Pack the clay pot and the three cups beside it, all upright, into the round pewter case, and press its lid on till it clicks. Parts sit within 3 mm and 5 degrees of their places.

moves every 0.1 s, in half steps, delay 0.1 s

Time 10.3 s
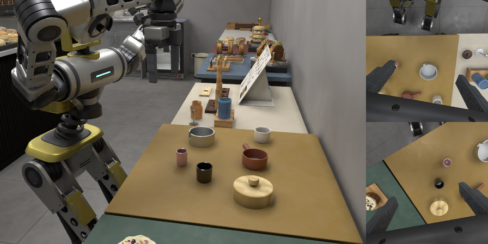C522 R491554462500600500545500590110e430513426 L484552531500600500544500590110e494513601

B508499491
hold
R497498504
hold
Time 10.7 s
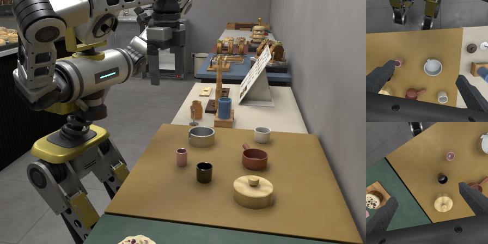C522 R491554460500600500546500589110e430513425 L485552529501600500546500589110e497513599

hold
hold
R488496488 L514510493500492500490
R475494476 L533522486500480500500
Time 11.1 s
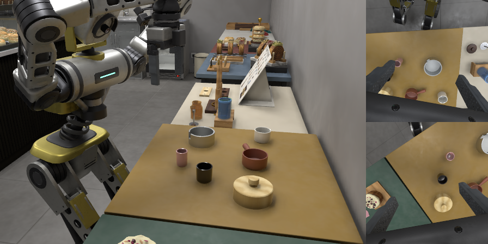C522 R490553459500600500546500589110e429513424 L486553529500600500544500590100e498513598

R469492468 L554534474500466500500
R466490467 L568542467500454500500e516504479
R466490466 L575546466500446500500e515500475
R463492465 L573544467500442500500e514500473
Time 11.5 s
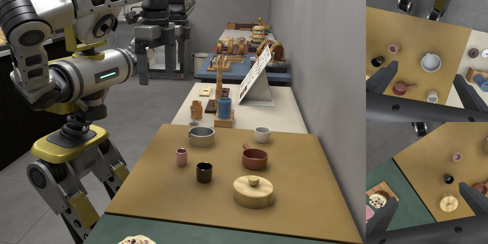C522 R483551452500600500546500589110e421514419 L500561522500600500512500599100e501514594

R465492464 L567542470499440498500
R465490464 L566542470501440497500
R464490466 L562538472500440500500
R464492466e462508485 L560538473500442500500e510500466
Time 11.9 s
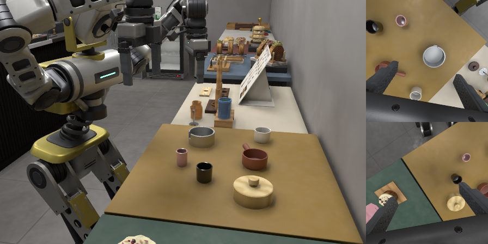C522 R475550444501600500546500589110e413517414 L515570516500600500467500594100e505515587

R466490466e463508487 L560538473499442498500
R463490465e464512486 L559536471499442498500
R465492464 L559536471499442498500e522516463
R466492466 L558538474500442500500e527526465
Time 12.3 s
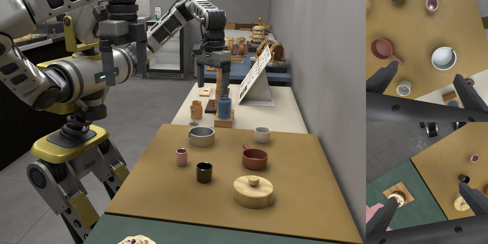C522 R467548436501600500546500589110e405520411 L528579510500600500429500571100e508516578

R471492472 L560540473500440500500e526528463
R478494477 L560542473499440498500e528534462
R488496488 L562548472499442498500e527536460
L562552472500442500500e527542456
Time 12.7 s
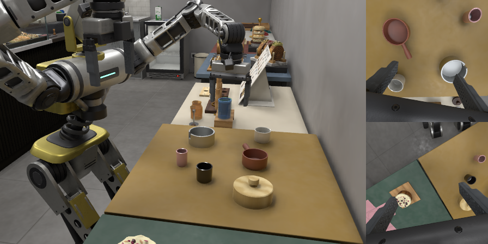C522 R462546431500600500546500589110e401522409 L541588504500600500405500532100e514523570

R500500500 L564560471500442500500e526550454
L559568471499446498500
L549572476499458498500
L536570483499472498500e520554473
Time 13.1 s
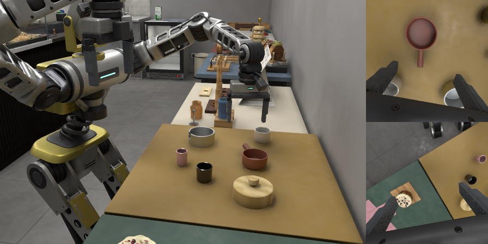C522 R462546431500600500546500589110e401522409 L554603498500600500400500493100e519534559

L520556490499486498500e516546488
L507536497
L500516500500500500500
L498506501500500500500
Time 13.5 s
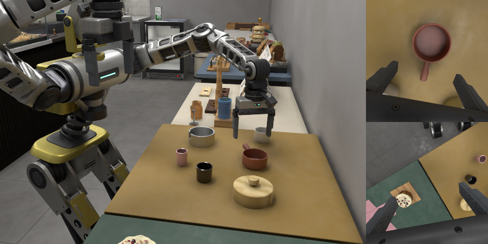C522 R462546431500600500546500589110e401522409 L557612497500600500401500486100e522541557

L500500500
hold
hold
hold
L497502517500500500460
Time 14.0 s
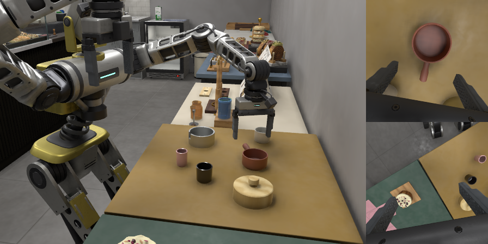C522 R462546431500600500546500589110e401522409 L557612497500600500401500486100e522541558

L494508534500498500460
L495528540500496500460
L495546536500498500480
L495558522e513536523
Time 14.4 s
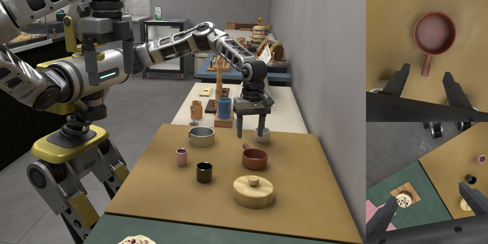C522 R462546431500600500546500589110e401522409 L556616503500600500401500485041e523541565

L497558508
L500544500
L499528498
L500514500
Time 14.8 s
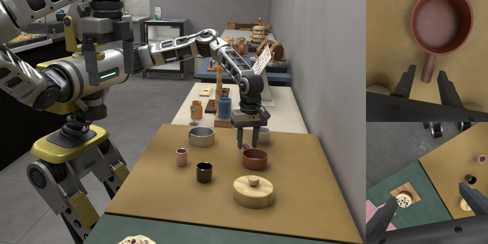C522 R462546431500600500546500589110e401522409 L555627505500600500401500485040e524548566

hold
hold
hold
L500498500500498500460
hold
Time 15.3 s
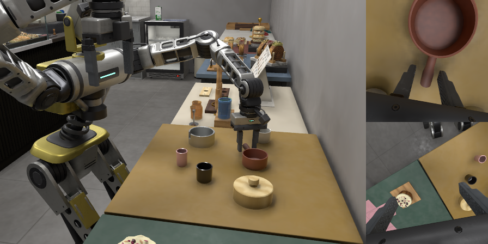C522 R462546431500600500546500589110e401522409 L555628505500600500401500485040e524548566

hold
hold
L499492498
L497474499500496500500
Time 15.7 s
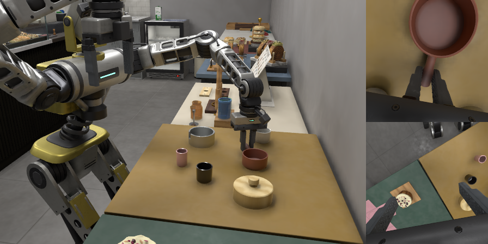C522 R462546431500600500546500589110e401522409 L555628505500600500401500484018e524548566

L492454502500482500500
L483442506500462500500
L473444509500448500500
L465456510498442501500
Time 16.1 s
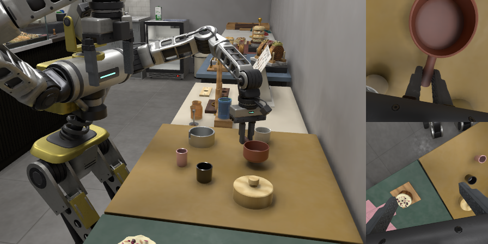C522 R462546431500600500546500589110e401522409 L553617506501600500406501465018e522541569

L460468513499442503500
L458476514501444502500e493484528
L455484513500444500500
L455488513500444500500
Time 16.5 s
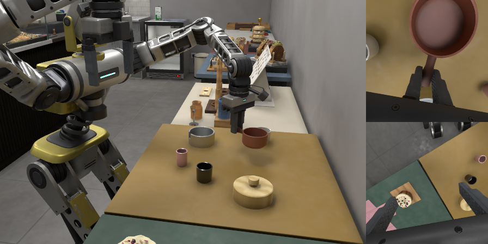C522 R462546431500600500546500589110e401522409 L544611509500600500430500428018e521536575

L456492515500444500500
L455496513500442500500e493490521
L453498514500442500500e496498524
L454500516500444500500e493492521
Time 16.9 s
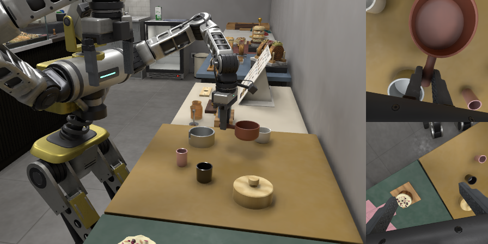C522 R462546431500600500546500589110e401522409 L534610512500600500467500406018e519533580

L452498515500444500500
L448500516500442500500
L444500518500444500500e494498521
L441500520500448500500e496502524
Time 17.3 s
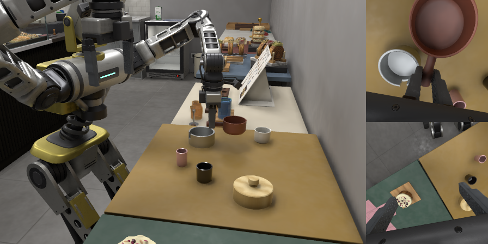C522 R462546431500600500546500589110e401522409 L522610515500600500510500400018e517531584

L446502517501460502500
L461500510500480500500
L475502508
hold
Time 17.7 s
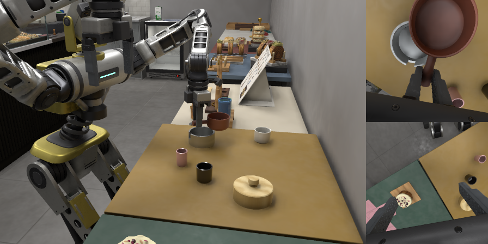C522 R462546431500600500546500589110e401522409 L512610519500600500533500405018e516530586

hold
hold
L485500505
L468500511
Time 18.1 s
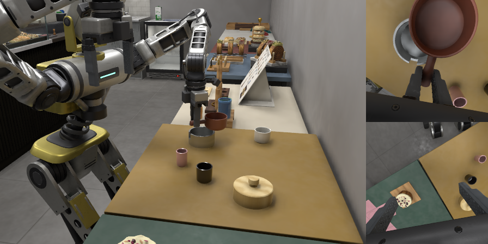C522 R462546431500600500546500589110e401522409 L511610519500600500533500405018e516530587

L452504516
L446512517
L460524513
L479534508
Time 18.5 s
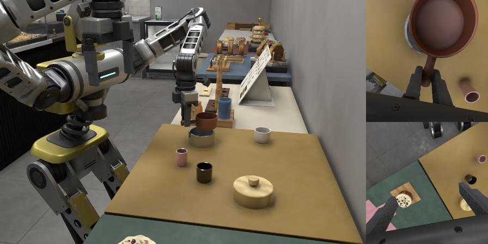C522 R462546431500600500546500589110e401522409 L501612522500600500532499405018e515529587

L493540503
L496540502
L498538501e517532489
L500536500e516534492
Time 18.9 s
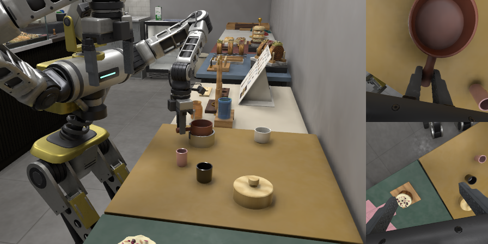C522 R462546431500600500546500589110e401522409 L499621523500600500532500405018e518534584

L502528499e512528492
L500518500500500500514e508520498
L501508502e503510501
Le500504500
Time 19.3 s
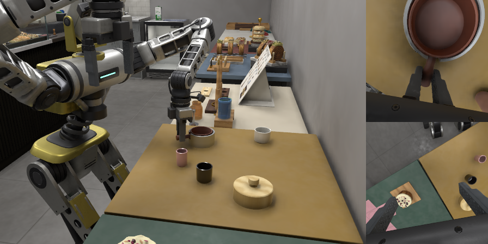C522 R462546431500600500546500589110e401522409 L499626523500600500532500405032e520538584

L500500500
hold
hold
L500478500
L502456499500500500540
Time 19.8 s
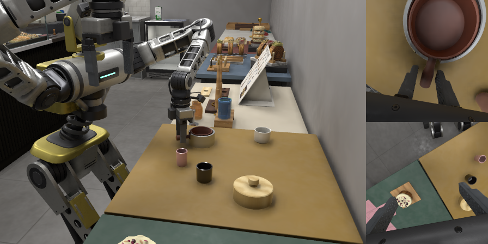C522 R462546431500600500546500589110e401522409 L499626523500600500532500405032e520538585

L514444502500500500540
L530442503501500502534
L562454508
L589470510
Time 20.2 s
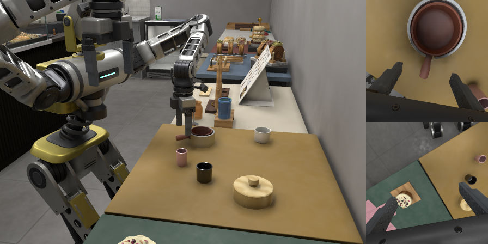C522 R462546431500600500546500589110e401522409 L504614523499600500532500405086e517535592

L604484512
L606492513e500510513
L607498515e502508504
L609500514
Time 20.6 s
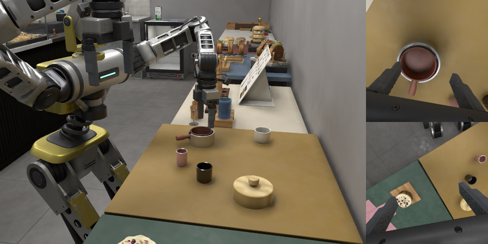C522 R462546431500600500546500589110e401522409 L527611526499600500532500405086e517538595

L608502512
L608500512
L608502512
L605504511
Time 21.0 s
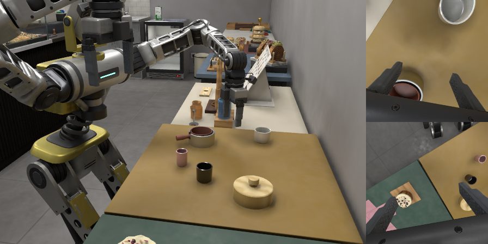C522 R462546431500600500546500589110e401522409 L551611530498600500533501405086e519542591

L598508510
L588510508500500496500
L563514507
L537516502
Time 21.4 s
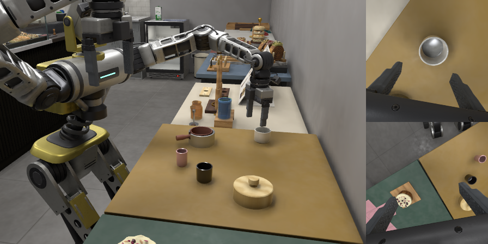C522 R462546431500600500546500589110e401522409 L571612532499600500533500405086e523546583

L518512500
hold
L501500497500500500500
L499500498
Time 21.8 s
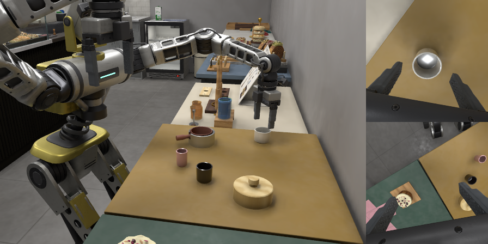C522 R462546431500600500546500589110e401522409 L574614532500600500532500405086e523547582

hold
hold
hold
L501518502500500500492
L501536502
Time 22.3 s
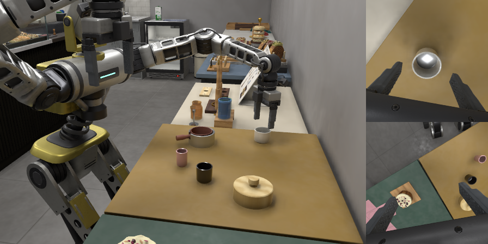C522 R462546431500600500546500589110e401522409 L574615532500600500532500405086e523548582

L501538502
L500528500
L500516500
hold
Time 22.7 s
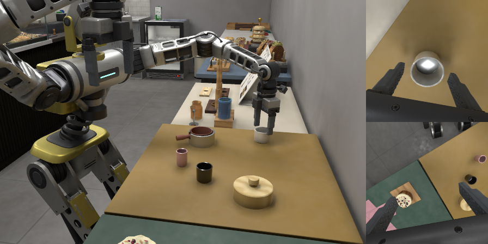C522 R462546431500600500546500589110e401522409 L574622533500600500532500405078e524551581

hold
hold
L500500500500500500460
L500500500500500500460
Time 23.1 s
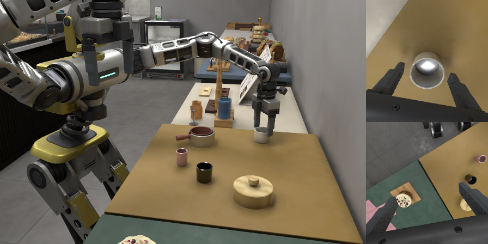C522 R462546431500600500546500589110e401522409 L574622533500600500532500405064e524551581

L500500500500500500460
L500500500500500500490
L499488498500500500490
L497468499500500500490e495478503
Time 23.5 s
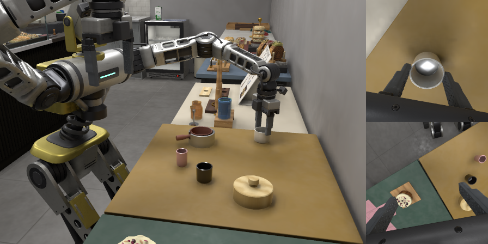C522 R462546431500600500546500589110e401522409 L574621532500600500532500405059e524550581

L481446498
L454430498
L428436497
L409454495
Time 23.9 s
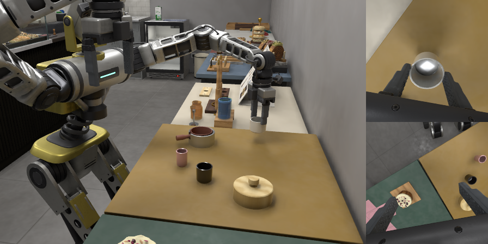C522 R462546431500600500546500589110e401522409 L565608532500600500532500405059e521542588

L398474496
L393488494
L392496492e480484532
L392500492e483484524
